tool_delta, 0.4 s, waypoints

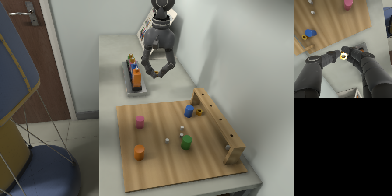R 58 382 650, 0 100 0, -96 1 28, 8, tips 0 -18 176, 15 4 176, -15 21 178. Base. Camera 531, 3 62 78, 100 -5 0

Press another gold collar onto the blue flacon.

R411609478499500452492t500504499i500500500m500492497 B500500500
